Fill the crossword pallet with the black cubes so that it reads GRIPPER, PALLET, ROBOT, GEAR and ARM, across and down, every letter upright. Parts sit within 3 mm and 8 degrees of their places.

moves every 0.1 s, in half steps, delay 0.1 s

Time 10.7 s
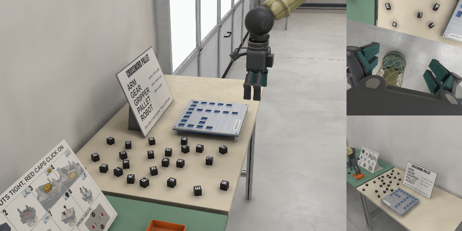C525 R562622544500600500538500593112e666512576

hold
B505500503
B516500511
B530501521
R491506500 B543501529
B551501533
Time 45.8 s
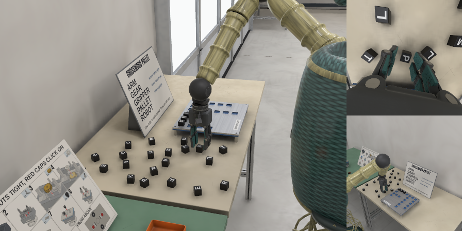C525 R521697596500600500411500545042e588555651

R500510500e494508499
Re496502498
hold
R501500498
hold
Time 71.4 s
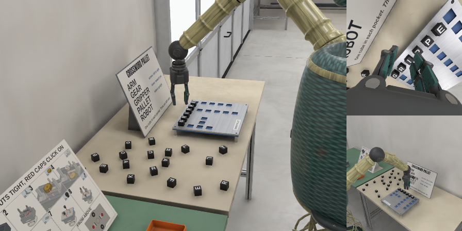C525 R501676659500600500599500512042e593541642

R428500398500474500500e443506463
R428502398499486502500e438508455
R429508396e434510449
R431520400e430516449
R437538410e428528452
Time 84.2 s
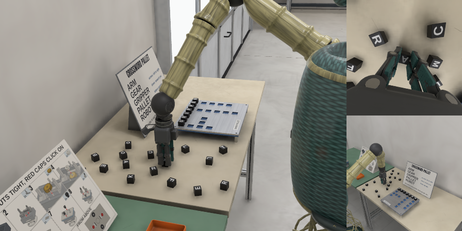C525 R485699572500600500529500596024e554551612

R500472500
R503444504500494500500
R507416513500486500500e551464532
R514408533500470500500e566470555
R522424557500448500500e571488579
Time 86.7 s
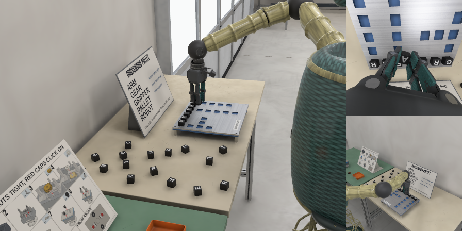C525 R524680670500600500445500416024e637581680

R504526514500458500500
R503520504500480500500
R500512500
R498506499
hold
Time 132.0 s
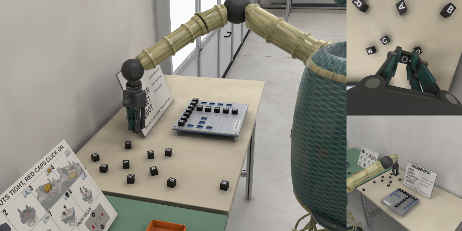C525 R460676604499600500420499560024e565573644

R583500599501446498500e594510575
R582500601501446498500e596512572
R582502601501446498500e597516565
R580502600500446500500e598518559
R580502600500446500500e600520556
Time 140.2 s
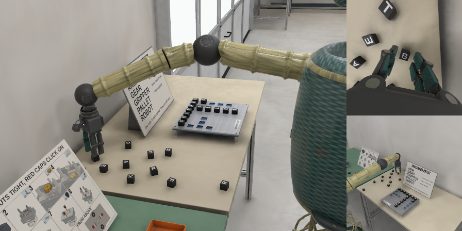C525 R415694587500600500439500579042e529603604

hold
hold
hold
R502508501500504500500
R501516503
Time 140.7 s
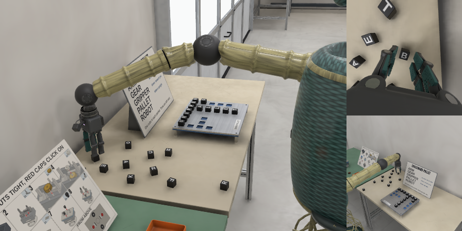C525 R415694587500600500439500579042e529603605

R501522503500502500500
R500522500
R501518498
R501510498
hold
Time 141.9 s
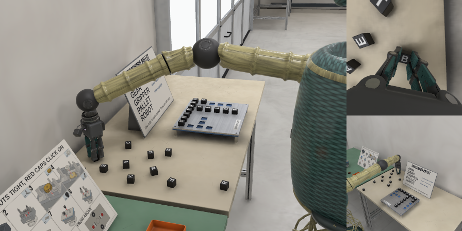C525 R415699588500600500441500580024e529606604

R501496498
R501482498
R503462499e507480508
R512430499500502500500e514454516
R528408499500504500500e525428529
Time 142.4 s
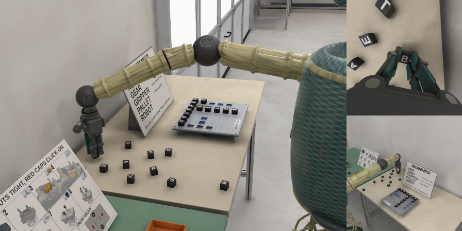C525 R415694587500600500441500580024e529604605

R558410497500510500500
R587432494498514499500
R606460505498518499500
R616486517499518497500e573424571
R619498532497518496500e576440575
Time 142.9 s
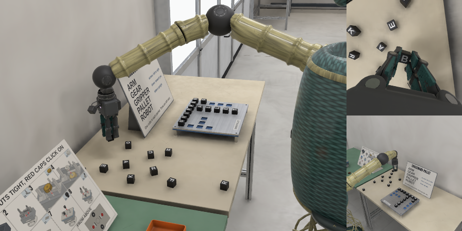C525 R435677588498600501451499587024e542579618

R617500549497518496500e579448572
R609500563499520497500e581454568
R603500571499520497500e581464566
R594500582499518497500e581470564
R591500589499518497500e582476560
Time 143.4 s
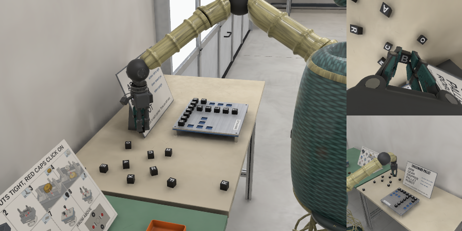C525 R465676603499600500467500594024e564564637

R587500592499518497500e583480558
R586502594501518498500e584484554
R584500593501520498500e585486550
R584500593501518498500e585490548
R584500593501518498500e587492544
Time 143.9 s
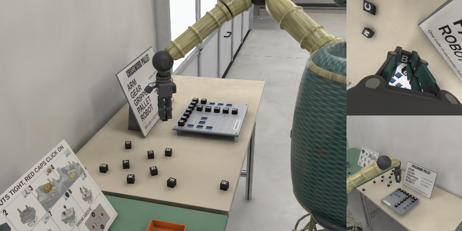C525 R488677628499600500483500599024e587559653

R582500592499518497500e588496543
R582500592499518497500e590500539
R582500592501518498500e590500535
R584502593501520498500e591504533
R582498592500520500500e591506528
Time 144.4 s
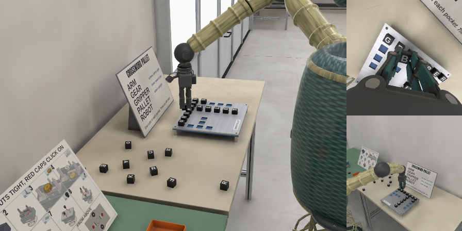C525 R511677653500600500500500600024e612558665

R582500592501518498500e591508526
R582500592501518498500e588512522
R578502587501518498500e584514520
R575508581501518498500e575518517
R563518570501518498500e554518513
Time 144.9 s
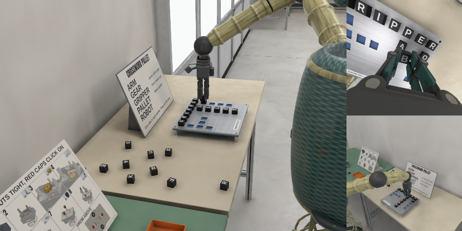C525 R533677678500600499518501598024e637562672

R548528555501518498500e537518511
R530530537503516499500
R518530521502512501500
R507524508
R502518501500502500500
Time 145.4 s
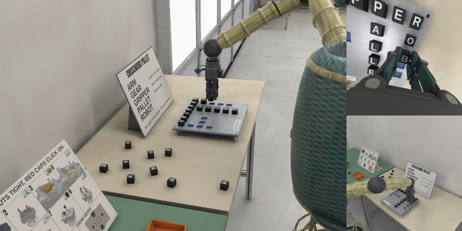C525 R543685689500600500531500595024e647566675

R500510500
hold
R499500497
hold
hold
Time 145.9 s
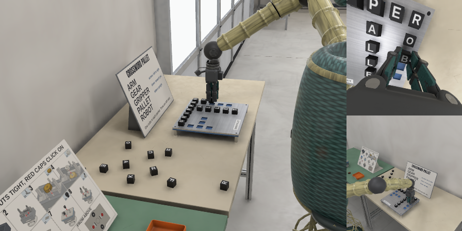C525 R543687689500600500531500595024e646567675

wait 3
R499498497
hold
R499498497
hold
hold
R503502499
R506506501500502500500
R506510501
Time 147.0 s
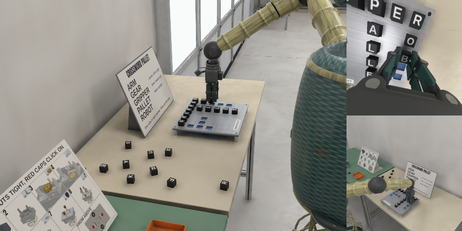C525 R543687689500600500531500595024e646567675

R503512499
R501512498
R498510499
hold
hold
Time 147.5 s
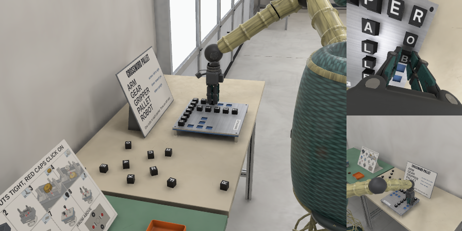C525 R544690689500600500532500595024e645568676

R501500498
hold
R501500498500500500518
hold
hold
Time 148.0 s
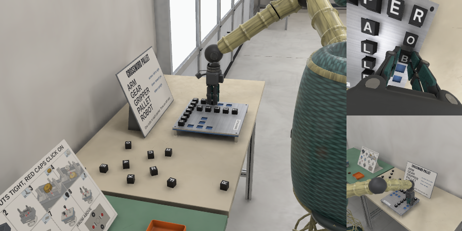C525 R544691689500600500532500595038e645568676

hold
R498496499
R498482499e507498499
R497464496e514490496
R490442488500504500500e510478490
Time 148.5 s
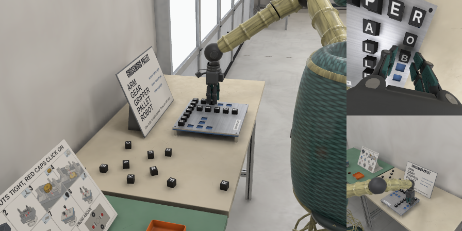C525 R544688689500600500532500595042e646568676

R478432477501510498500e497468485
R456448456501518498500
R435478436500524500500
R417496422500528500500e408468473
R410498413498532499500e396472469
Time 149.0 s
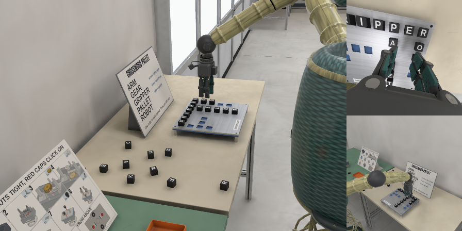C525 R533677678500600500546500589042e639559671

R409498411498532499500e393474463
R408498410500530500500e393476459
R408500410500530500500e395482455
R408500410499532502500e398484450
R407500412499532502500e399488446
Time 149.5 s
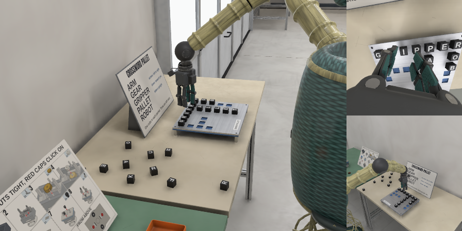C525 R508677654501600500570499571042e610552660

R407498412499530502500e401492443
R407500412499530502500e405496440
R407500412499530502500e407500437
R407498412500532500500e410502431
R408498414500532500500e411508430
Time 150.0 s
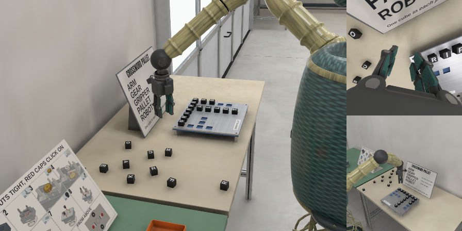C525 R482677630501600500588499548042e583550643

R405504415499530502500e413514429
R403512423499530502500e415524430
R405530436499532502500e415540434
R410544452502532501500e419554443
R428554477502530501500e433558460
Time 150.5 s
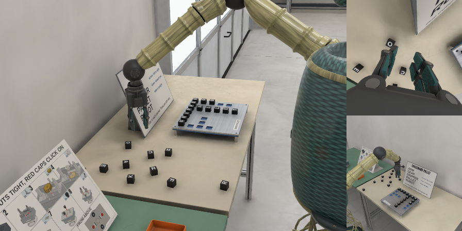C525 R456681609501600500598499520042e558556624

R446554499499528502500
R470546509499520502500
R486534509501512503500
R496518507
R499508502
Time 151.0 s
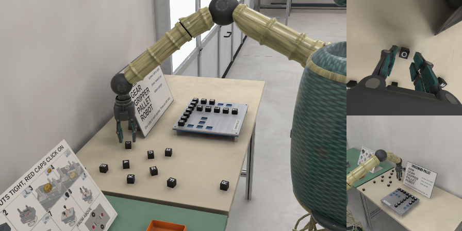C525 R445693608501600500600499501042e546569617

R502504501
hold
hold
R500498500
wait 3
R502500501
hold
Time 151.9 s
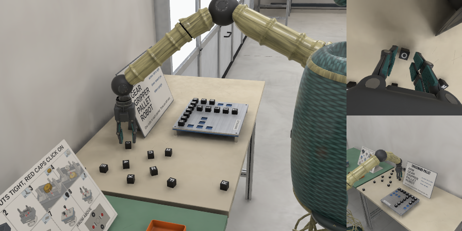C525 R446694608500600500600500501042e546569617

hold
hold
R497506501500502500500
R497514501
R500522500
R500524500
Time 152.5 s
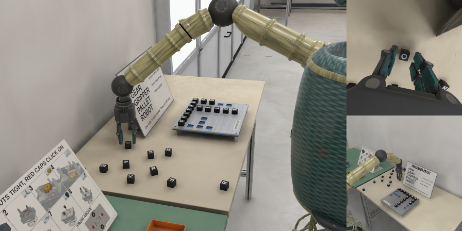C525 R445695609500600500600500500042e545570617

R500516500
R500508500
R501504498
hold
hold
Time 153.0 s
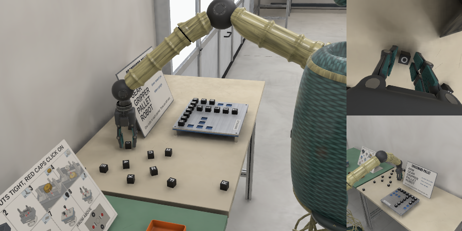C525 R445699609500600500600500500042e544572616

hold
R500500500500500500460
R500500500500500500460
R500500500500500500460
R500498500500500500474
hold
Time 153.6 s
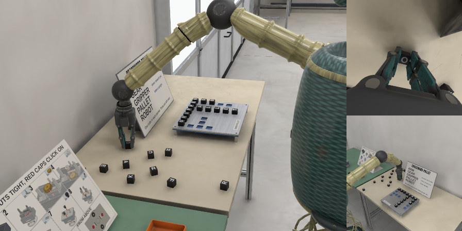C525 R445699609500600500600500500024e544572616

hold
R500490500
R501474498
R508446498e520468506
R520414492e534442505
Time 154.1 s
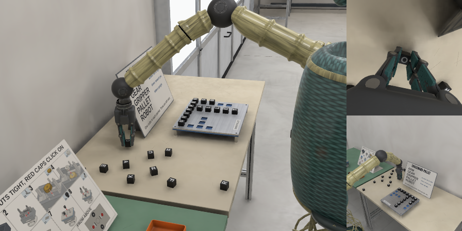C525 R446695609500600500600500500024e545571616

R541406499e551426511
R570422513
R593452534
R602478555e578446549
R604494569e578462558
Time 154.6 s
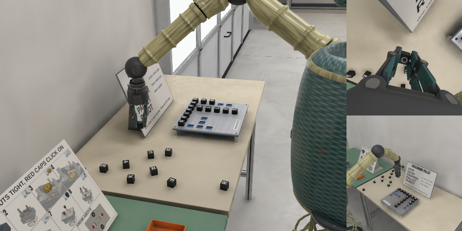C525 R463677613499600500600501500024e560552621

R603500575e578470558
R601502579499512497500e577470548
R598500580501530498500e572468534
R600500581501548498500
R600500581499560497500
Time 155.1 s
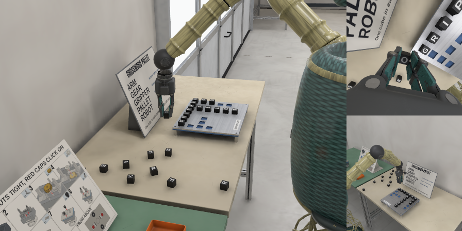C525 R490677634499600500599501485024e581542634

R598500580499566497500e559466509
R598500580501568498500e557468508
R597500581501566498500
R597500581501566498500
R595500580501568498500e547476500
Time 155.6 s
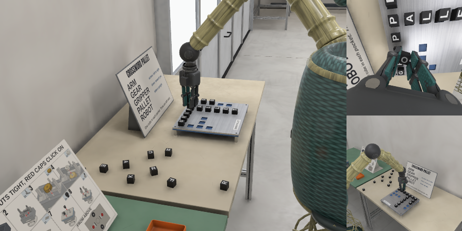C525 R517677656500600500572500431024e597533637

R596500579501568498500e546480504
R596502579501568498500e539482503
R593504577501566498500
R581512568501566498500
R567522556501566498500
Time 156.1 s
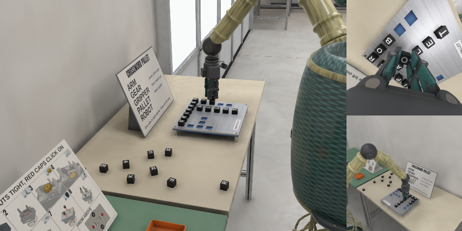C525 R543677678500600500516500401024e609528638

R550528543501562498500
R531530526501554498500e455508483
R518528514501538498500e444508477
R504522505500518500500e457508484
R500514500
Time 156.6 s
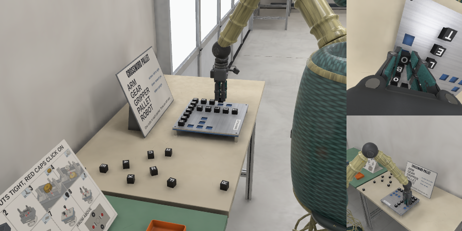C525 R553685686500600500469500405024e603529636

R503508499
hold
R499500497
hold
hold
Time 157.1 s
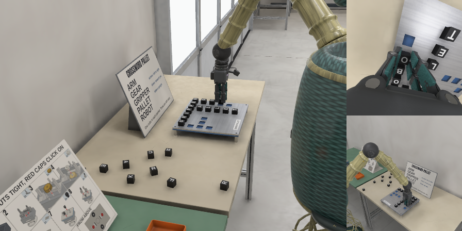C525 R553687686500600499469499405024e600530635

hold
R497500501500502500500
R495502502
R495508502
R498512499
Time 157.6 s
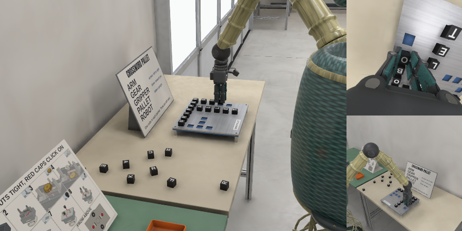C525 R552687687500600499468499405024e599531636

R501512498
R501510498
R500506500
R500502500
hold
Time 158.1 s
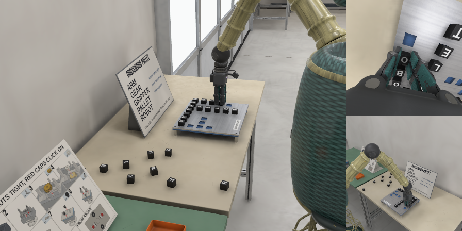C525 R552690687500600500468500405024e598532637

hold
R501500498500500500518
hold
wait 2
R500492500
R498476499
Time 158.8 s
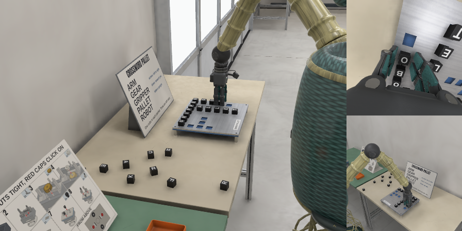C525 R552690687500600500468500405042e598532637

R494456494501496498500
R487438486501490498500e520466472
R468440471500476500500e519468474
R448466454500458500500e501484480
R427488438500446500500
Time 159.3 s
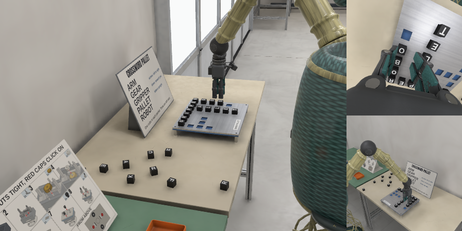C525 R549678683500600500477500403042e601526631

R414498427500440500500
R408498421500438500500e467508489
R407498419499438502500e468512492
R407498419499438502500e467514494
R406500418499438502500e464518495
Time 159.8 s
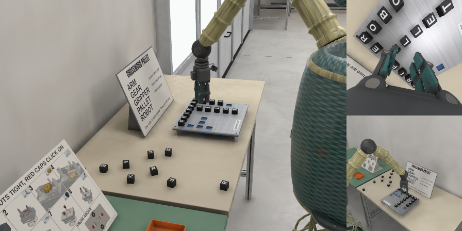C525 R526676664500600500531500405042e594526627

R406500418499438502500e460520494
R407498419499438502500e460524494
R406498420499440502500e459526496
R407500419499440502500e455530494
R407500419499438502500e453534495
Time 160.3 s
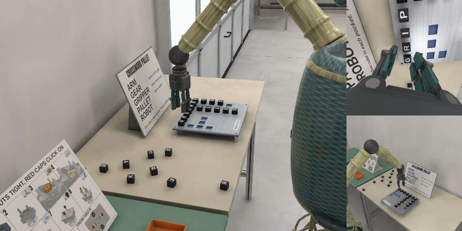C525 R500676642501600500579500438042e582532624

R407500419499438502500e451538494
R405498420499438502500e447540492
R405500420499438502500e447544490
R406500420501440503500e446546487
R407500419501440503500e443550483
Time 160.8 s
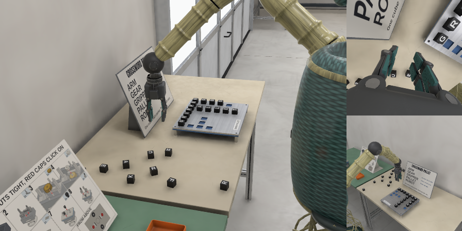C525 R475676620501600500600499493042e568542621

R407498419499438502500e442552481
R407500419499438502500e440558477
R406500420499440502500e438560471
R406500420499440502500e437562464
R406500418501438503500e436568459
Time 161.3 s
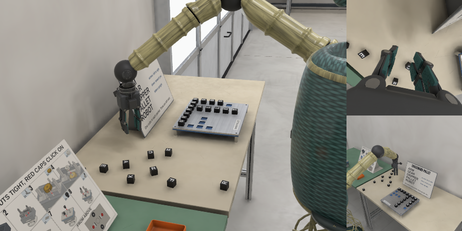C525 R449676598501600500587499549042e551558615

R406502418501438503500
R406504420499440502500
R408510421501440503500
R412524423501438503500
R420542430501438503500e444606431
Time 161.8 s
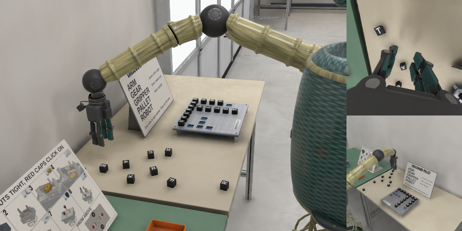C525 R424677576501600500546500589042e534578600

R433554446501440503500
R452558463501442503500
R470548475501452503500
R484536487501468503500
R493524496501484503500
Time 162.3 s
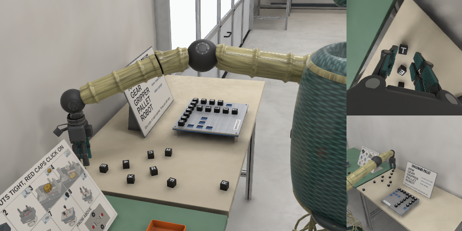C525 R408690562501600500493500600042e523603583

R499514502
R500506500
R500500500
hold
hold
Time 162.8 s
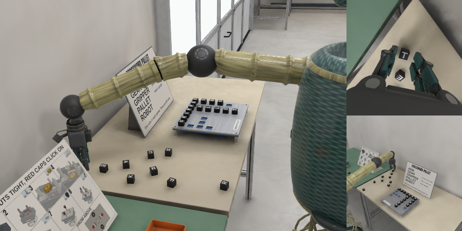C525 R407694561500600500486500599042e522606582

R498506499
R499514497500502500500
R499524497
R501526498
R501520498
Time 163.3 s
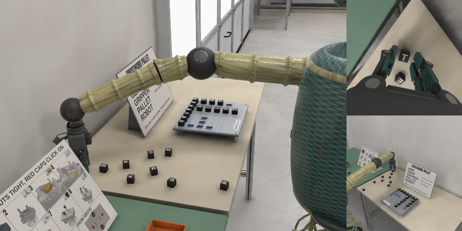C525 R407697561500600500487500599042e522608581

R500510500
hold
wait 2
R500498500500500500460
R500498500500500500460
R500500500500500500460
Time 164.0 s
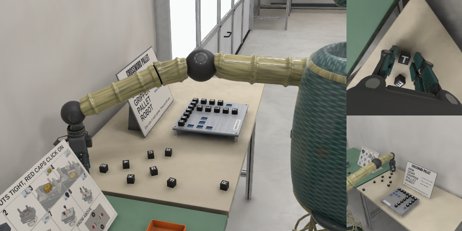C525 R407699561500600500487500599042e522610581

R500500500500500500470
hold
hold
R500490500
R500474500
R507448504
